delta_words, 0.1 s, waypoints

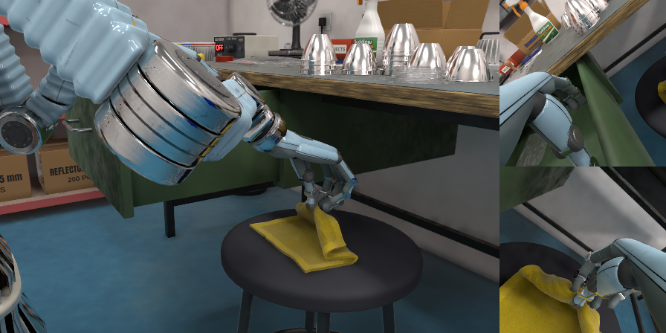R 116 268 740, 0 100 1, 91 0 42, 0, tips 17 79 125, 25 96 127, 6 97 127, -11 93 123, -28 95 106. L -121 115 884, 0 100 0, -83 0 -56, 108, tips 16 -23 126, 25 -155 127, 7 -155 127, -11 -156 122, -28 -156 103. Camera 820, 0 27 96, 100 1 0

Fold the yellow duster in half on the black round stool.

R left 22 down 11 near 10 tipaway 0 close 1t501505499i499496499m500499500r500500500l500500500 L right 0 tipaway 0
